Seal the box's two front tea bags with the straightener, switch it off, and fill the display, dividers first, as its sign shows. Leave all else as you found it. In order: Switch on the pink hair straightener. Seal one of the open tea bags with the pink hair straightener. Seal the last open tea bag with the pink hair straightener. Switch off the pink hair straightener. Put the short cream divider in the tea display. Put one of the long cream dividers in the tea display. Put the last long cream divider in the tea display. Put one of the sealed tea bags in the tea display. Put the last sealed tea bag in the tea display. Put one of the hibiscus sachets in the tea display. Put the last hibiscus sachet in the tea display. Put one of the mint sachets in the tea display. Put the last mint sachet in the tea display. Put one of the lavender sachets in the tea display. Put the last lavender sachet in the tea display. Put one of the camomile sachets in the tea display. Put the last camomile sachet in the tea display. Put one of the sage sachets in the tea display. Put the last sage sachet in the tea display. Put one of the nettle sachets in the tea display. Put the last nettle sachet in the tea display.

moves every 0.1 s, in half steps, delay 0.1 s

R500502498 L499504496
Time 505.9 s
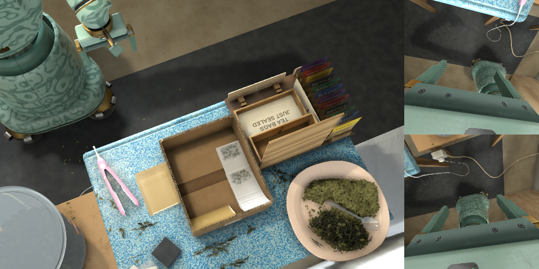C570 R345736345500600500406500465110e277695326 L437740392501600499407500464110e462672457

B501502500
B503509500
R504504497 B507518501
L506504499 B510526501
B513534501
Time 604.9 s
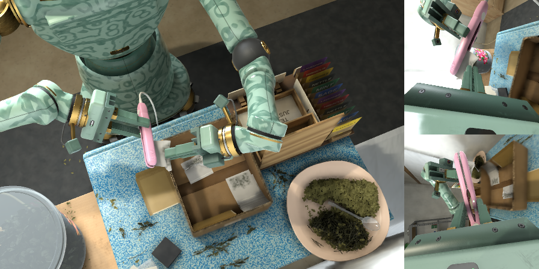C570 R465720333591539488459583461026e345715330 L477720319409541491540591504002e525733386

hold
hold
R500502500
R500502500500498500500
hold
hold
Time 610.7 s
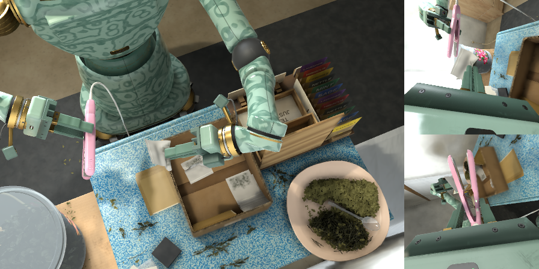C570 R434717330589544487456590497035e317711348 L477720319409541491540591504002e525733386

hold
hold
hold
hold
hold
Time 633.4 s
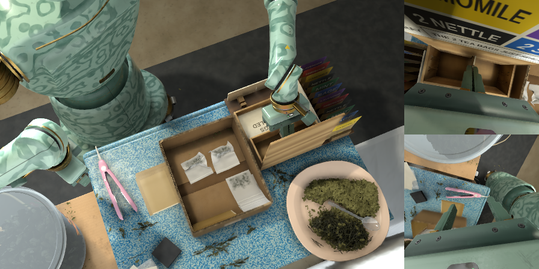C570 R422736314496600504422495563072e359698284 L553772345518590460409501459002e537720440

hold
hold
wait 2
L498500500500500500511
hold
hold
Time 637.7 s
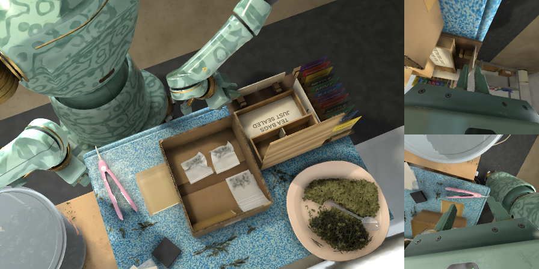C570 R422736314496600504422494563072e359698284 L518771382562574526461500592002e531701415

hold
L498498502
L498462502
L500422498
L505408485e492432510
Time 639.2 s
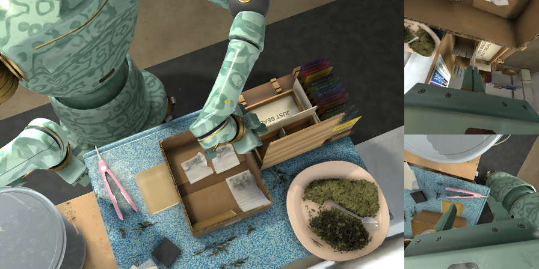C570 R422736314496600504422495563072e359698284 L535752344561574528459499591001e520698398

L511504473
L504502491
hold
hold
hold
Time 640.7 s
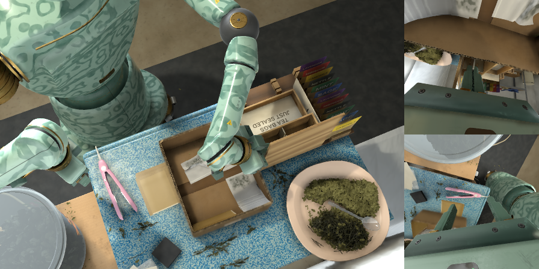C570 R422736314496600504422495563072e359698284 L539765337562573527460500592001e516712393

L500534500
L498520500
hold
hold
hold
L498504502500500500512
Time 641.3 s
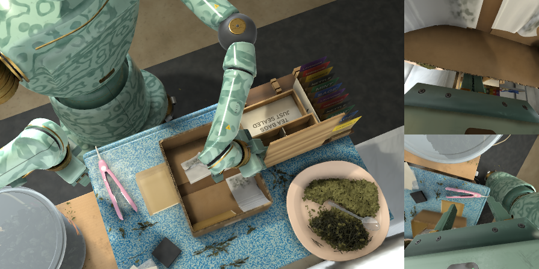C570 R422736314496600504422495563072e359698284 L539769337562573527460501592001e515715393

hold
L500502500
L500500500
L498490500
L496472503498500500500
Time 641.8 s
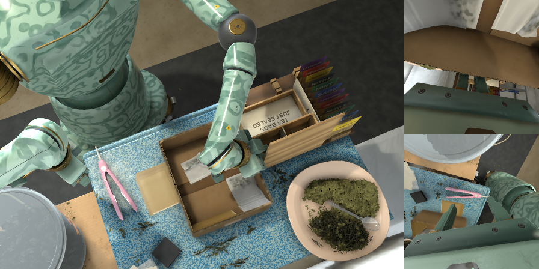C570 R422736314496600504422495563072e359698284 L539769337562573527460500592013e515715393

L488458523
L475454562
L472460589502510500500
L485468599508528500500
L503478587512544500500
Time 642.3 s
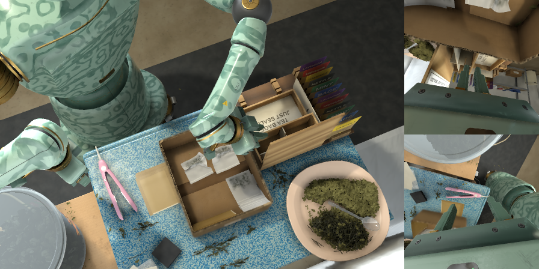C570 R422736314496600504422494563072e359698284 L534758353565573521469500595013e526702406

L518488570514556499500
L526494558514562499500e546548611
L528496552512562500500
L528496552512562498500
L528496552514564497500
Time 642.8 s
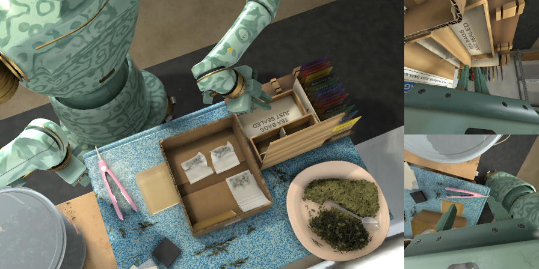C570 R422736314496600504422494563072e359698284 L539756367569572495518490598013e536710430

L526496550514564497500
L526496550512562498500
L524496550512564498500
L522496551512564498500
L526504548512564498500
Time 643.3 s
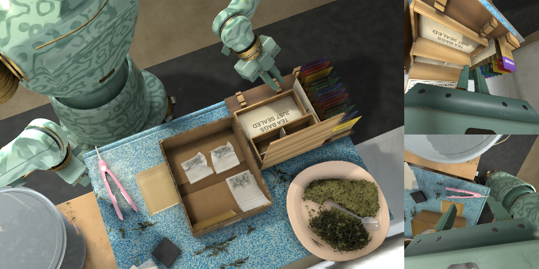C570 R422736314496600504422494563072e359698284 L547754380559573466568479571013e535717466

L535520544512562498500
L545538530510548498500
L549554509506526501500
L538550495
L517526495
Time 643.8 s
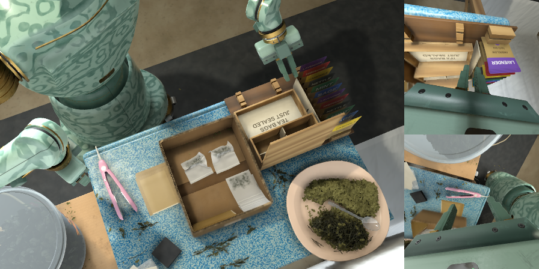C570 R422736314496600504422495563072e359698284 L557763388542577452589474537013e527714487

hold
hold
hold
hold
L513512504498498498500
L524524506496498501500
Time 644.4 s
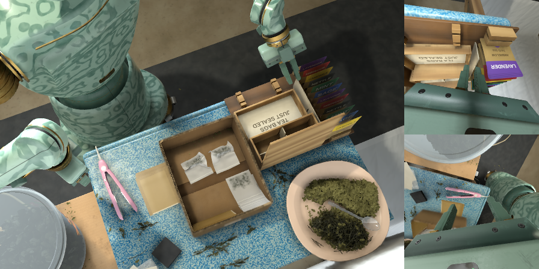C570 R422736314496600504422495563072e359698284 L559764388543577452589474537013e527715486

L519532504496498509500
L506532501494500513487
L500520500494500511500
hold
hold
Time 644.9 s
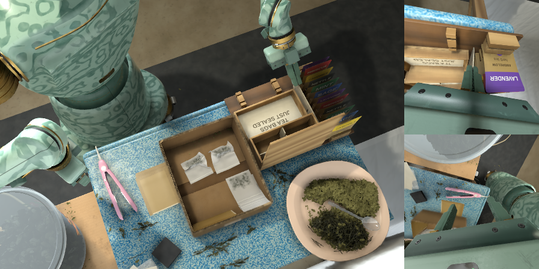C570 R422736314496600504422495563072e359698284 L562770388538577449590482539001e527716487

L502504502
L500468502501500504500
L496424501498498511500
L481406496494490513500
L466420490492480514500
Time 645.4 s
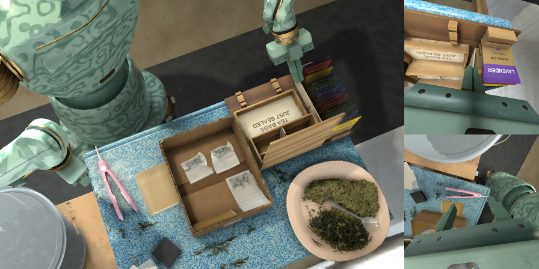C570 R422736314496600504422494563072e359698284 L561759388534578448591488541001e527713488

L444454484494462511500e513486481
L429482479496448509500
L427494469495440505500
L434500462497438505500
L447500449496438503500
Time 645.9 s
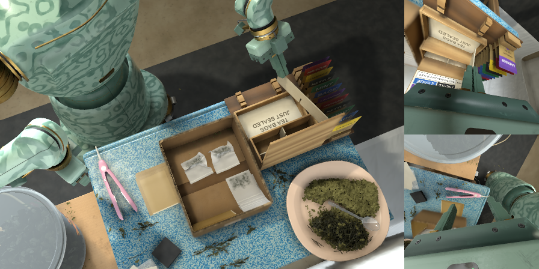C570 R422736314496600504422494563072e359698284 L545750382547579460567498574001e534712472

L455502437498440500500
L458502433500440500500e514464328
L460502432500438500500
L468500431500438498500
L480502429500438498500
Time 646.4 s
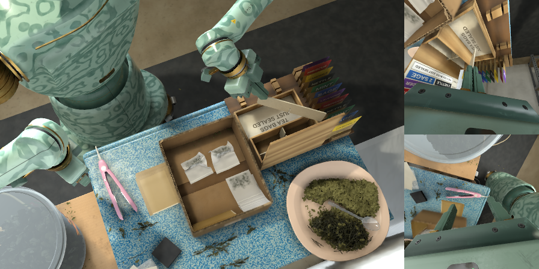C570 R422736314496600504422494563072e359698284 L535750367560579486523500597001e537706438

L495506423500438498500
L507508421498440500500
L513508428498450500500
L512506445498460500500
L506504470498478500500
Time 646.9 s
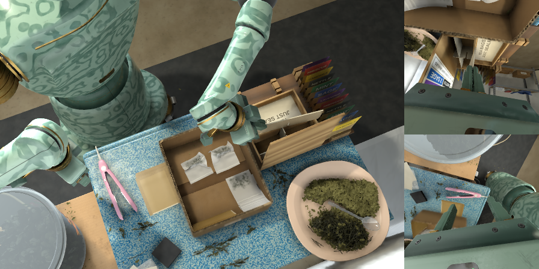C570 R422736314496600504422495563072e359698284 L534751347560578519470500595001e524697405

L500504490
L500504500
hold
hold
L502508498498500500500
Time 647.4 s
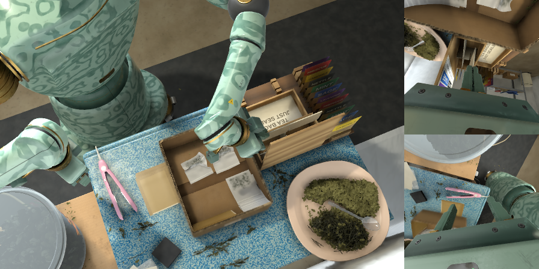C570 R422736314496600504422495563072e359698284 L535751343557578525460500592001e520697399

L503516495
L501524496
L500530498
L500536502
L500538502
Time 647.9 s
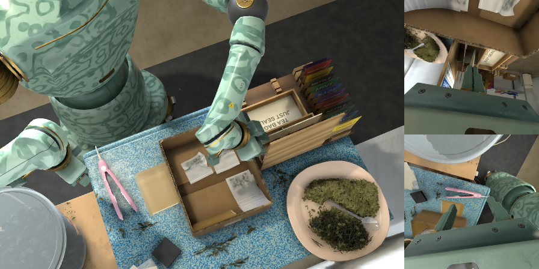C570 R422736314496600504422495563072e359698284 L535757342558578524460501592001e520702398

L500542502
L500548500
L500546500
L500536502
L500522502
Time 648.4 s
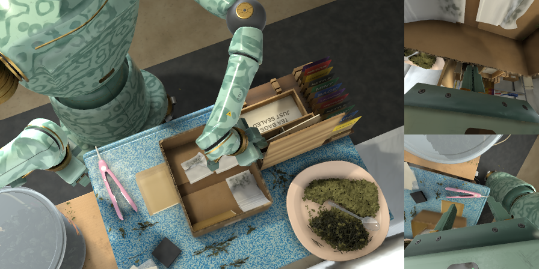C570 R422736314496600504422495563072e359698284 L535767342558578524460501592001e520709398

hold
hold
hold
L503508504498500502512
hold
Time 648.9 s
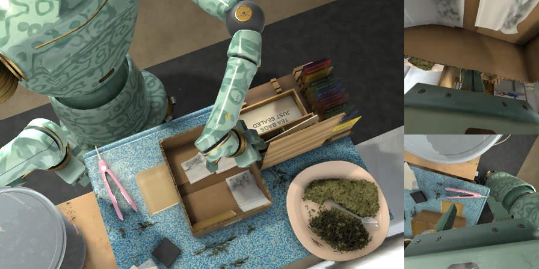C570 R422736314496600504422495563072e359698284 L535768342558577524461501592004e520709397

hold
hold
L500498500503500493500
L505498503508500480500
L507496505513500471500
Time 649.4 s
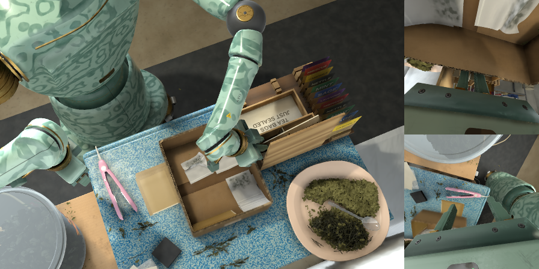C570 R422736314496600504422495563072e359698284 L536769342561576525461501592013e519709396

L509496504514500469500
L509496504514500467500
L507496505514500467500
L505496503509500474500
L502498502
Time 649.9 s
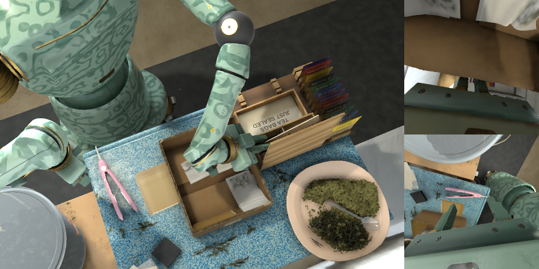C570 R422736314496600504422494563072e359698284 L538767343579551533461501592013e511710389

L500500502502500498500
hold
hold
hold
L500502500500500500487
hold
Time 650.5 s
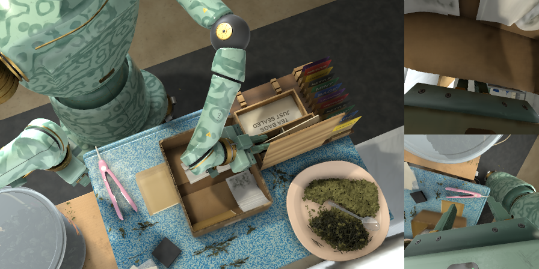C570 R422736314496600504422495563072e359698284 L538767343581549534461501592013e511710388

hold
hold
L498492500497500505500
L496478501492500514500
L496466501490500522500
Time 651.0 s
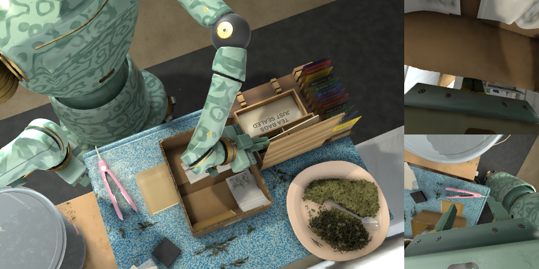C570 R422736314496600504422494563072e359698284 L538765343578553533461501592001e512707390

L496464501490500524500e530474531
L496464501490500524500
L498464500488500523500
L496468501490500520500
L496474501493500518500
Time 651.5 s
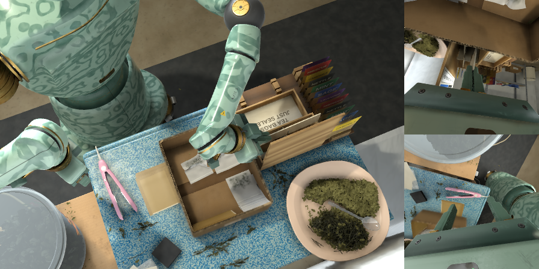C570 R422736314496600504422495563072e359698284 L537755343565571526461502592001e519701397

L498484500496500513500
L500492500
hold
hold
hold
hold
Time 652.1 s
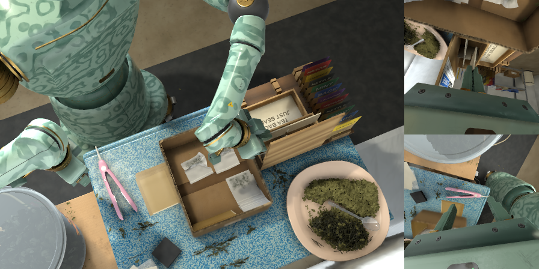C570 R422736314496600504422494563072e359698284 L537753343561575525461501592001e520699399

L498508500
L498514500500498498500
L500518502
L500520502
L500522502
L498520500
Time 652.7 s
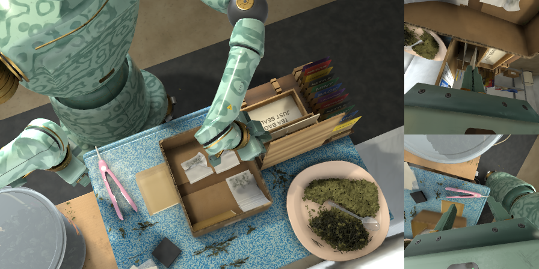C570 R422736314496600504422495563072e359698284 L537756343561575526460502592001e520701398

hold
hold
hold
L498514500
L498530500
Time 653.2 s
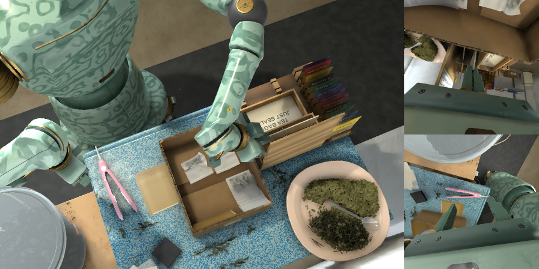C570 R422736314496600504422495563072e359698284 L537759343561575525460502592001e520704398

L500542500
L500546500
L500544500
L498536500
L498520500500500500500
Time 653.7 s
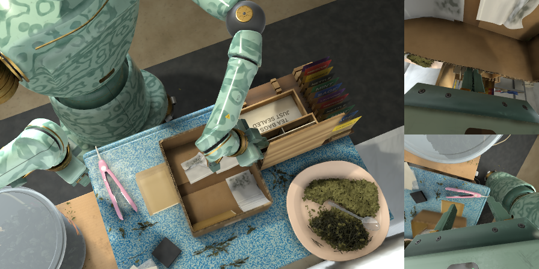C570 R422736314496600504422495563072e359698284 L537769343561575526460501592001e519711397

hold
hold
L498508502500500502512
hold
L500504502
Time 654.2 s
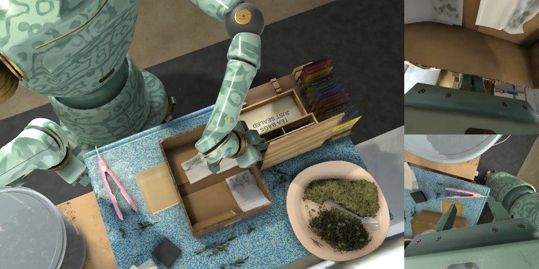C570 R422736314496600504422494563072e359698284 L536771343561575526460501592013e519711397

hold
L500500500
L500486500
L494468503
L479458516494500509500
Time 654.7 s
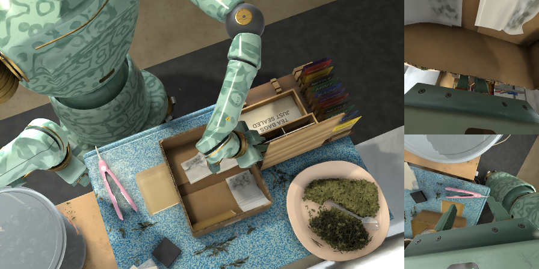C570 R422736314496600504422494563072e359698284 L537770343561575526460501592013e519711397

L461458532488502521519
L445458543481502530500
L433460546479502537500
L419468534478502543500
L413480513480502545500e522506541
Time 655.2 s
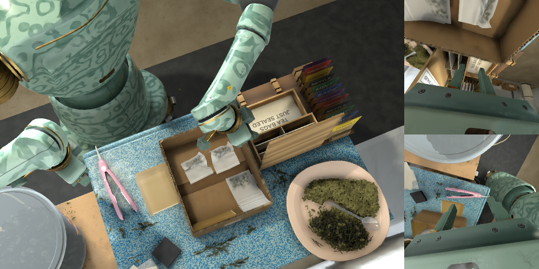C570 R422736314496600504422494563072e359698284 L526759351545588514461505592032e528701410

L420502477489502539500e499526496
L432522446498504531500
L448528441500504522500
L462526452499502515500
L479516474500500508500
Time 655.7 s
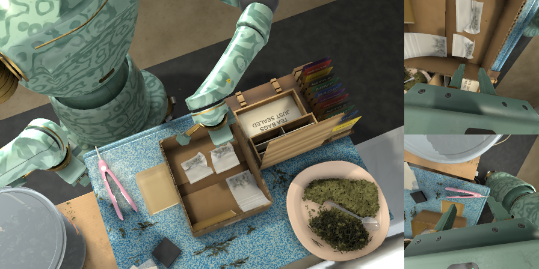C570 R422736314496600504422494563072e359698284 L506760343515599505463501593032e526707406

L492506491
hold
hold
hold
L510540498496500509500
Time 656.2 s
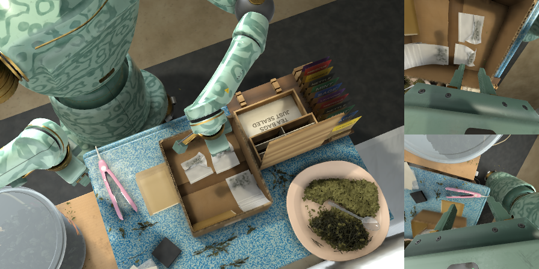C570 R422736314496600504422495563072e359698284 L505761340513599505462500593032e525708405

L520576496491500518500
L524590497491500518500
L518578499492500514500
L508562498
L502546500498500502468
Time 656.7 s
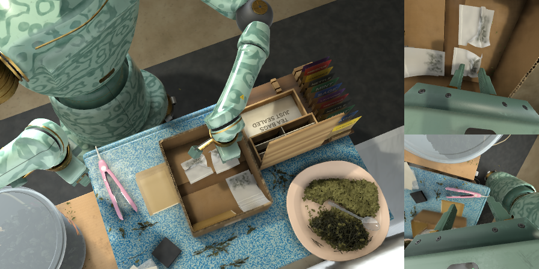C570 R422736314496600504422495563072e359698284 L509780340500600500463500593032e526724410

L500526500
hold
hold
L500496502
L499458504
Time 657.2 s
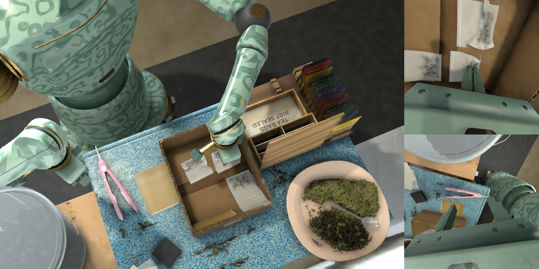C570 R422736314496600504422495563072e359698284 L509783340500600500463500593002e526726410

L498416509
L496394511
L498396513
L514404522500500500500
L535420536496500499500
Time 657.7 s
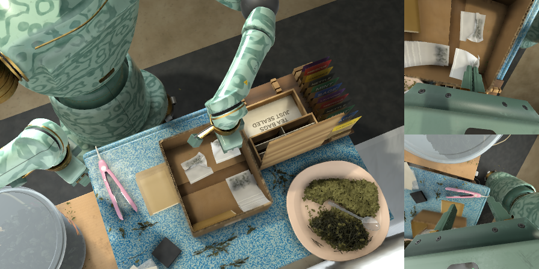C570 R422736314496600504422494563072e359698284 L509760342500600499463501593002e529713412

L561456549491500498500
L579488558489500496500
L588506562489498494500
L589510562489498494500
L588510562489498494500
